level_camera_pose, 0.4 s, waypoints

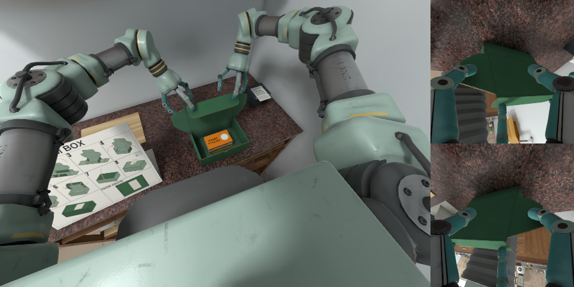R 74 438 524, -18 89 -42, 89 -3 -45, 101, tips 0 -59 147, 50 29 146, -51 30 146. L -124 438 441, 43 89 -16, 30 3 95, 101, tips 0 58 147, 50 -29 147, -51 -29 147. Base. Head -20 59. Camera 1479, 0 86 51, 100 0 0
R519610381482589458589497455101t500500500i500500500m500500500 L469610360543589484530503595101t500500500i500500500m500500500 B500500500 E500500

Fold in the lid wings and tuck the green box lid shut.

R521610378476592468582501443077t500513500i490494500m508495500 L469610356540592494518499598075t500488500i488507500m508505500
